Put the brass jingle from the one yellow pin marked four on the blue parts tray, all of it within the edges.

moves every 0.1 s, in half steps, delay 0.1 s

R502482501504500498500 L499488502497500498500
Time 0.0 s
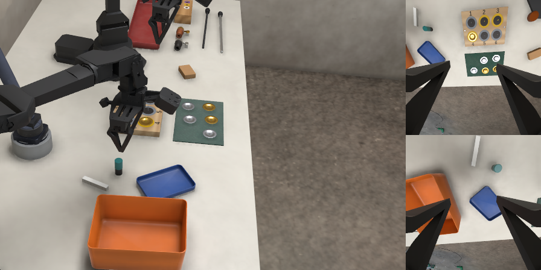C539 R472693475499600499520501598066 L489662543500600501520499598066

R500482493 L496498500
R496480479 L492514498497500498496
R492480455 L484544495499500497500
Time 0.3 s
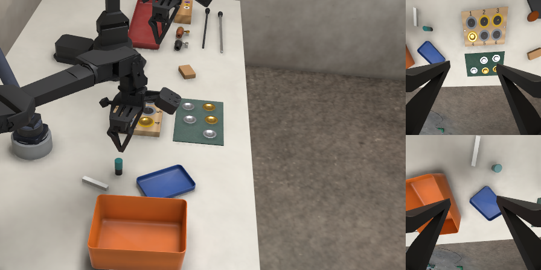C539 R472693475499600499519501598066 L489662543500600501520499598066

R487472429 L476572490499500497496
R483460405 L471594490
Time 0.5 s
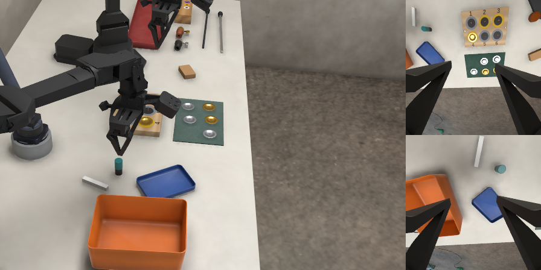C539 R471695472497600497519503598066 L488668542499600502519498598059

R481458385 L470610488499500495497
R476460373 L473618491499502495500
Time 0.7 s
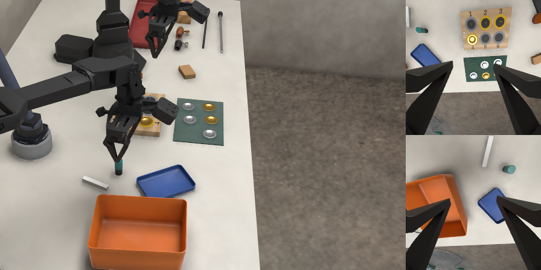C539 R470694465497600497519503598066 L486677541499600504519496598056

R475462368 L476622493499502495500
R475466372507502492500 L481628493500502496500
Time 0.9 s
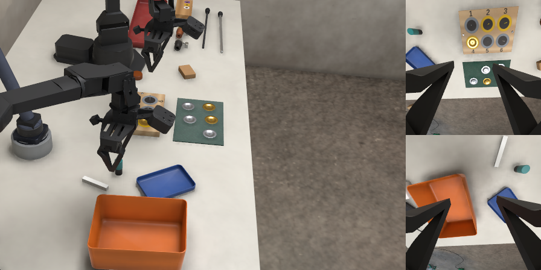C539 R468693457497600498519503598066 L485685540500600504519496598055

R477470383 L488636493
R479474403 L491634495
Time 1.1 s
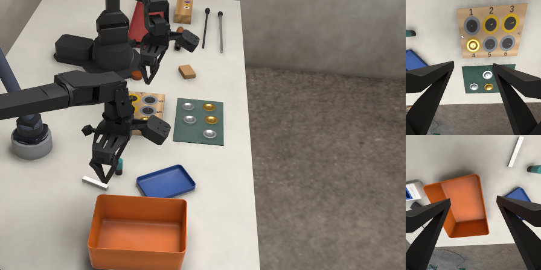C539 R466692445498600498519502598066 L483697540501600504520495598055

R485478425 L496624495501500498500
R491480450 L497600498
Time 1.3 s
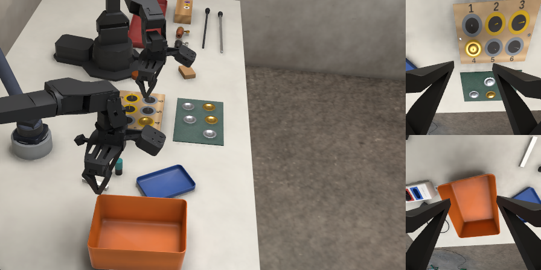C539 R464691438498600499519502598066 L482707540502600505520495598055

L497574498
L497548498
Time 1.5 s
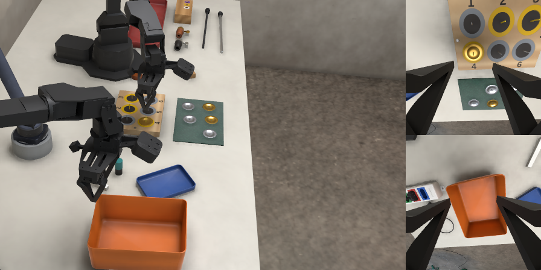C539 R463691434498600499520502598066 L482715539502600505520494598055

hold
hold
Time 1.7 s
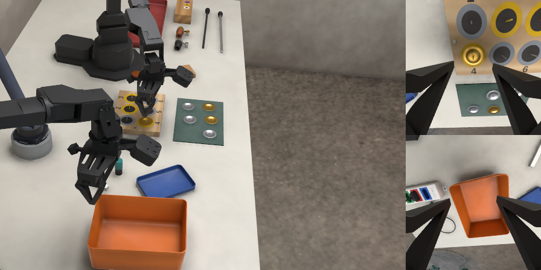C539 R463691433498600499520502598066 L482719539502600505520494598055

hold
L499502497
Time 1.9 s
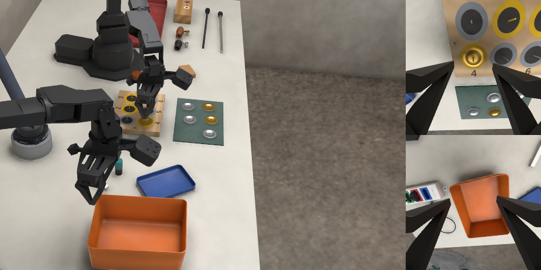C539 R463691433498600499520502598066 L482720539502600505520494598055

L499514497
L498528499
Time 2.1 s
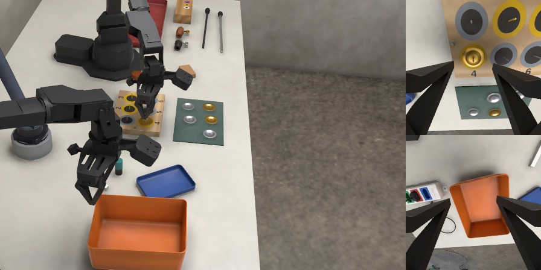C539 R463691433498600499520502598066 L482720539502600505520494598055

L498536499
L498536499
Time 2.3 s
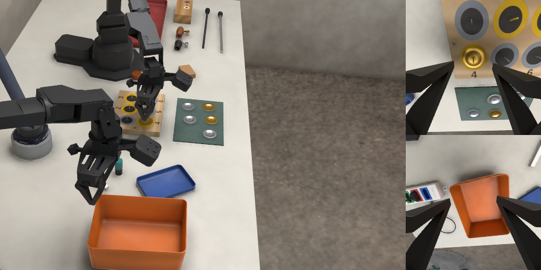C539 R463691433498600499520502598066 L482722539502600505520494598055

L499528497
L499520497
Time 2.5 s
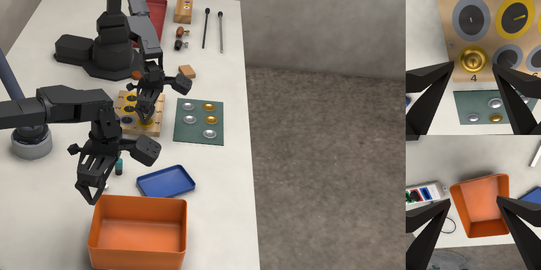C539 R463691433498600499520502598066 L482725539502600505520494598055

L499512497
hold
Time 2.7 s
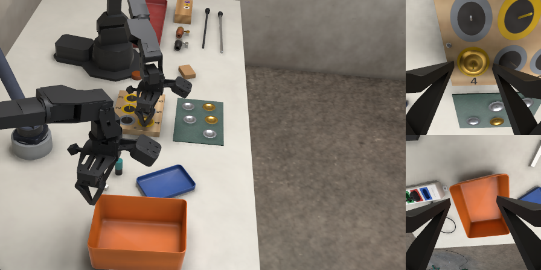C539 R463691433498600499520502598066 L482727539502600505520494598055

L498502499
hold
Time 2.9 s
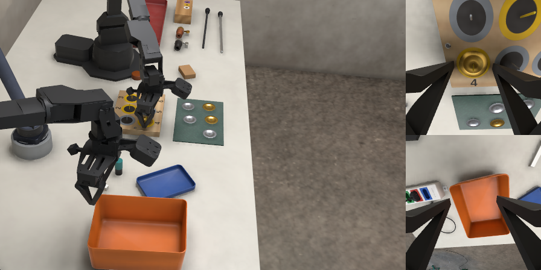C539 R463691433498600499520502598066 L482727539502600506520494598055

L499500497498500499475
hold
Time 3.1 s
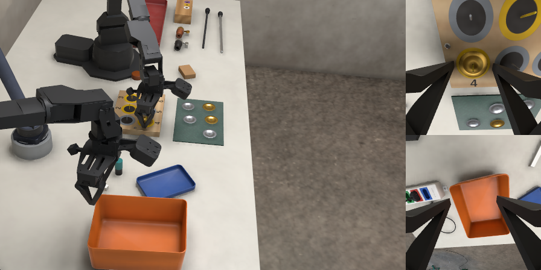C539 R463691433498600499520502598066 L482728539502600506520494598055

hold
L498498499
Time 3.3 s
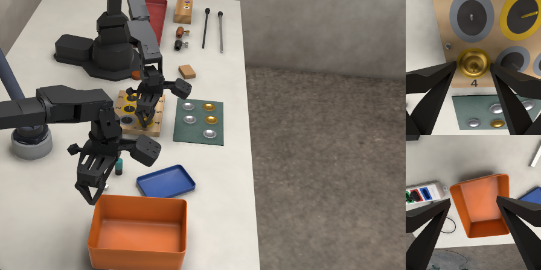C539 R463691433498600499520502598066 L482728539502600505520495598044

hold
hold
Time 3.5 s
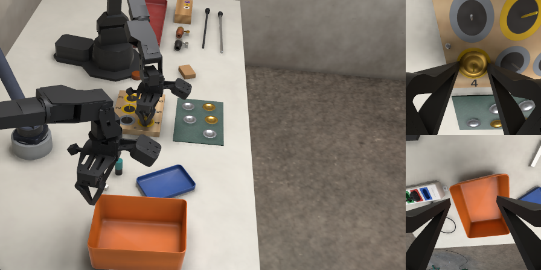C539 R463691433498600499520502598066 L482728539502600505520495598039

L499494497498500499500
L501470494495500497500
L503444488492500498500
L503428488490500497500
L503418483
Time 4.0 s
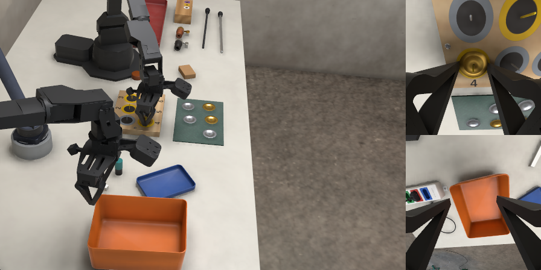C539 R463691433498600499520502598066 L482727539502600506520494598039

L509426470493500496500
L515436453498500499500
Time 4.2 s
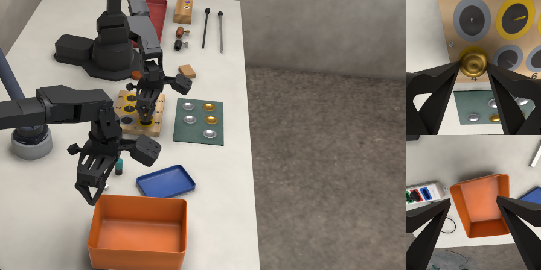C539 R463691433498600499520502598066 L482722539502600505519495598039

L525444424
L534458401
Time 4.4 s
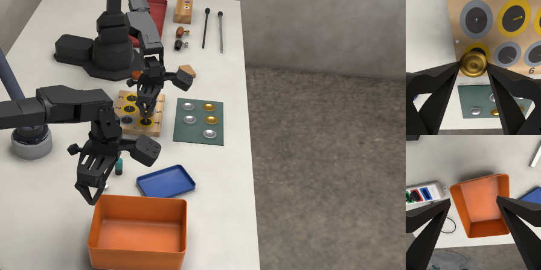C539 R463691433498600499520502598066 L483718537502600505519495598039

L540470384
L543476376
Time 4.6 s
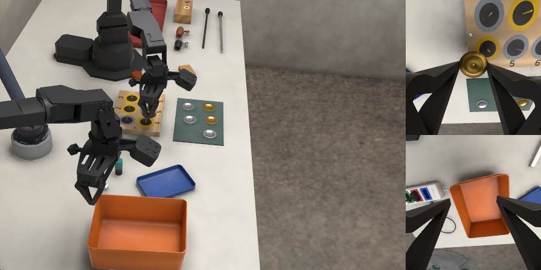C539 R463691433498600499520502598066 L485715530502600505519494598039

L544482374
L543488372
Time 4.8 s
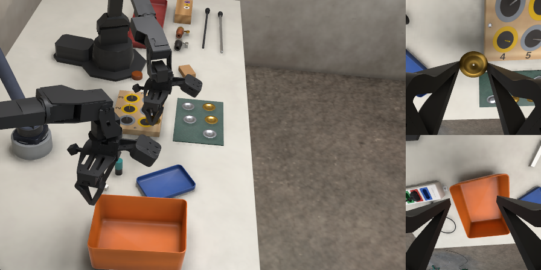C539 R463691433498600499520502598066 L488714521502600505519494598039

L543494372
L542498378496500500500
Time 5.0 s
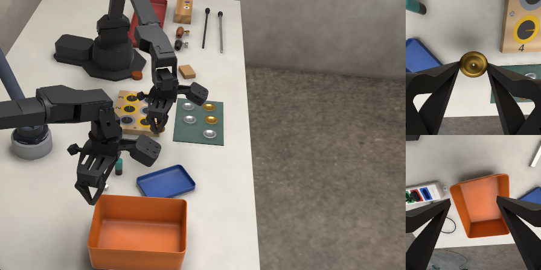C539 R463691433498600499520502598066 L492713511502600505519494598039

L534500399
L526502422
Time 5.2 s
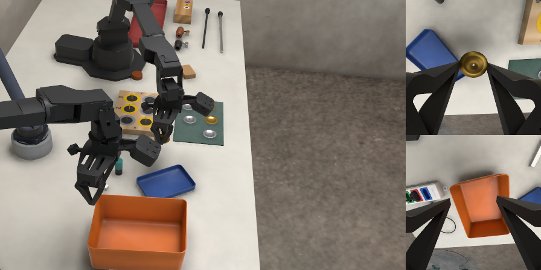C539 R463691433498600499520502598066 L495713501502600505519494598039

L519500439
L516500447
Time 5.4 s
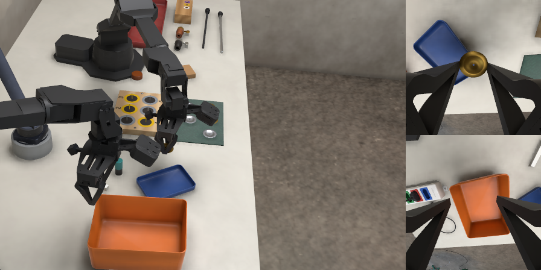C539 R463691433498600499520502598066 L498715495502600505519495598039

L514498450
L508494463
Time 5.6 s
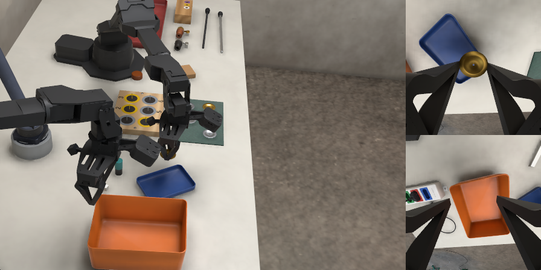C539 R463691433498600499520502598066 L499716491502600505519495598039

L504490479
hold
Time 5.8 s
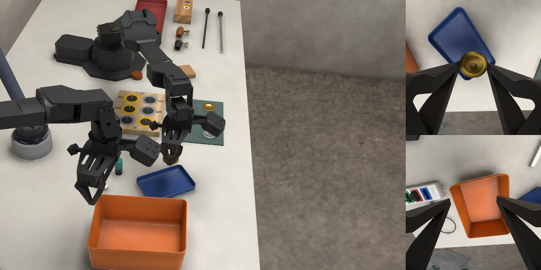C539 R463691433498600499520501598066 L500717487502600505519495598039

hold
L498490496498502499500
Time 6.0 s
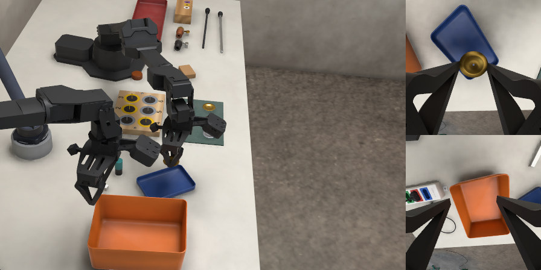C539 R463691433498600499520501598066 L500717486502600504519496598039

hold
hold
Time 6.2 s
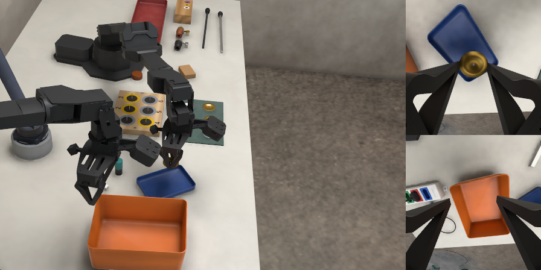C539 R463691433498600499520501598066 L501717486502600504519496598039

L497496493
L496504488
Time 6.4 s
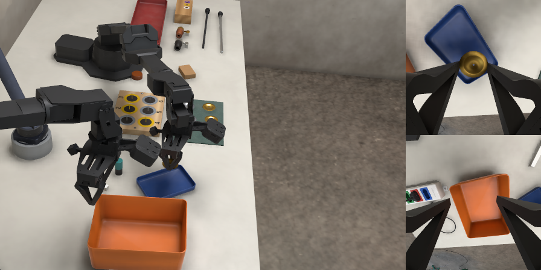C539 R463691433498600499520501598066 L500718487502600505519495598039

L490522485
L485536482
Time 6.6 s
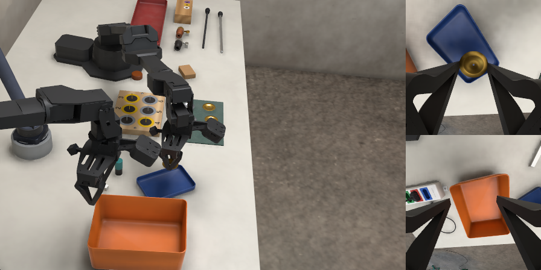C539 R463691433498600499520501598066 L500719486502600505519494598039

L485540482497500498500
L491516480
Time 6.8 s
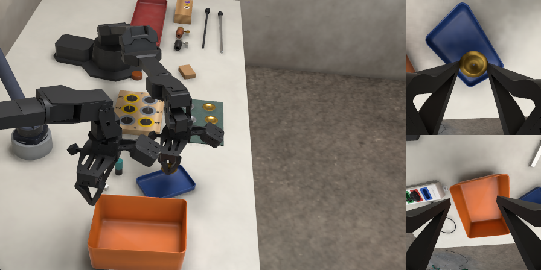C539 R463691433498600499520501598066 L499728486501600509520492598039

L497482477
L502466478
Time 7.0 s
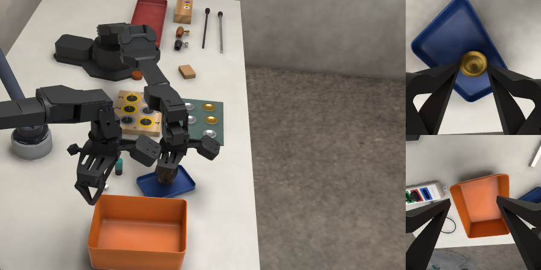C539 R463691433498600499520501598066 L498733486500600510520490598039

L504462482
L504464486490500497500
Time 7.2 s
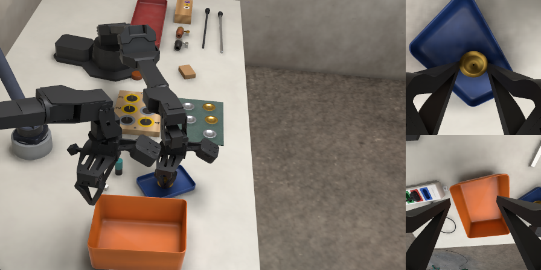C539 R463691433498600499520501598066 L498734484501600508520492598039

hold
L501474491
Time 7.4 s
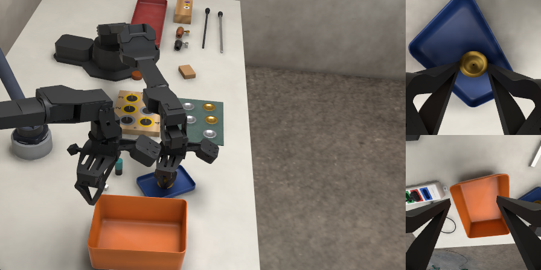C539 R463691433498600499520501598066 L498733484502600507520493598039

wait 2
L499478495496500500510
L498484499498500499508
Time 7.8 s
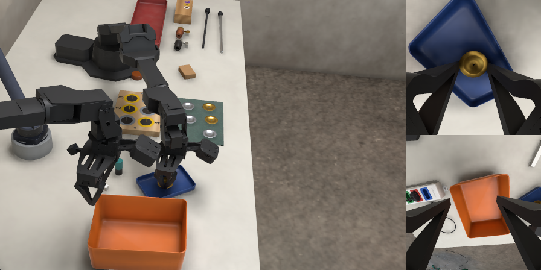C539 R463691433498600499520501598066 L498732483502600505520495598039

hold
hold
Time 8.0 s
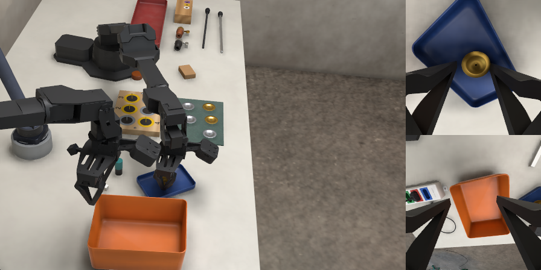C539 R463691433498600499520501598066 L498732483502600505520495598047

L498482499
L499454497494500499500
L499418497490500497505
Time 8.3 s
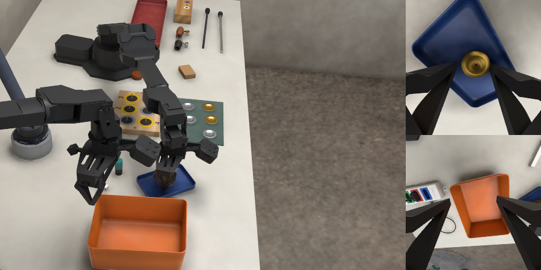C539 R463691433498600499520501598066 L498732483502600505520495598047

L497390505
L493362512489500495510
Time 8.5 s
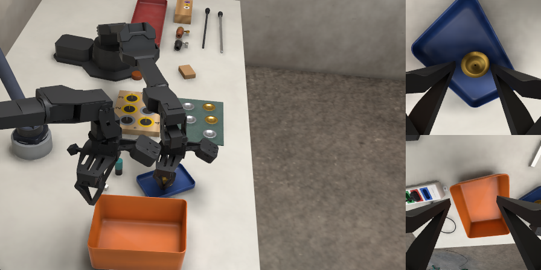C539 R463691433498600499520501598066 L498730484502600506520494598052

L490346524
L485350536489500495506
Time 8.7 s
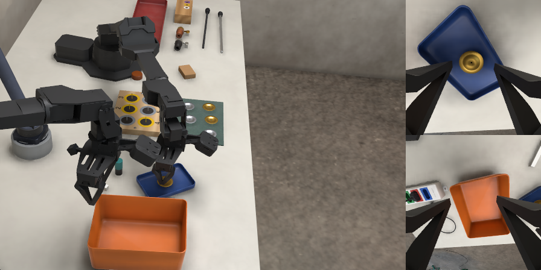C539 R463691433498600499520501598066 L497725485502600505520495598061

L483364543
L482378545
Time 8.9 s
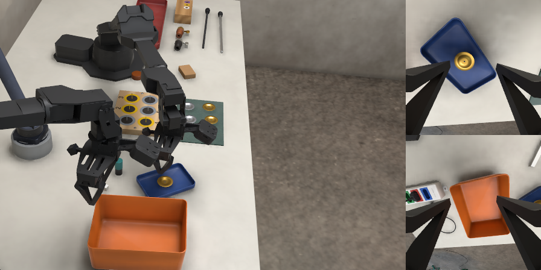C539 R463691433498600499520501598066 L496716489502600505520495598066

L484394537
L489408526
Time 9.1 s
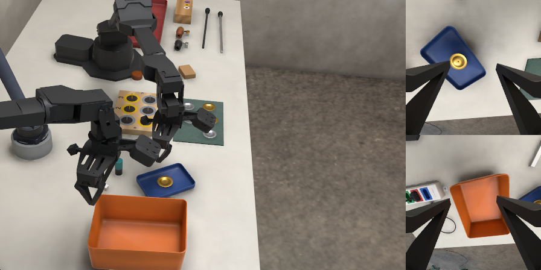C539 R463691433498600499520501598066 L495712492502600506520494598066

L493422515
hold
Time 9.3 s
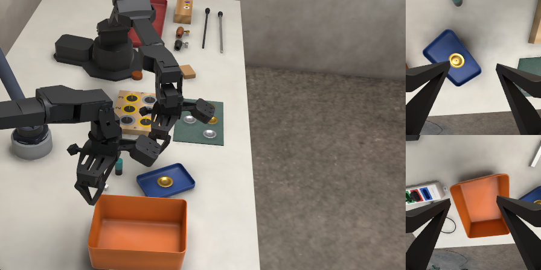C539 R463691433498600499520501598066 L494709495502600506520494598066

hold
hold
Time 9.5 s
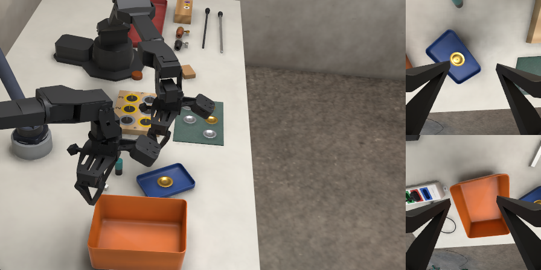C539 R463691433498600499520501598066 L493708496502600506520494598066

L501446494
hold
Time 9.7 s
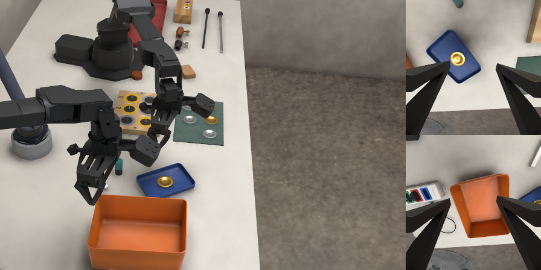C539 R463691433498600499520501598066 L493708496502600506520494598066

hold
hold
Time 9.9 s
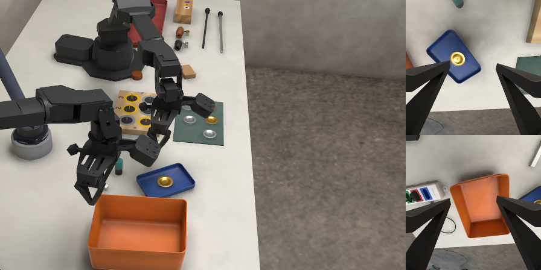C539 R463691433498600499520501598066 L493708496502600506520494598066

hold
hold
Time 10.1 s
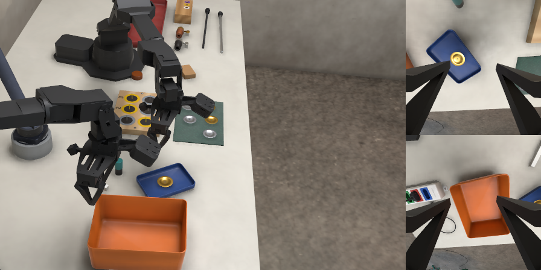C539 R463691433498600499520501598066 L493708496502600506520494598066

hold
hold
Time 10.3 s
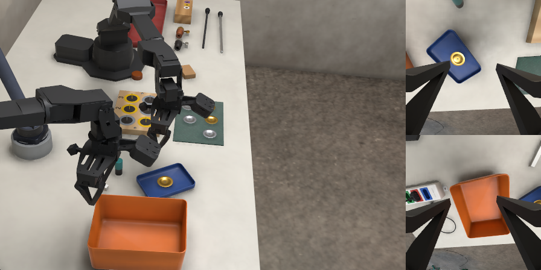C539 R463691433498600499520501598066 L493708496502600506520494598066

done
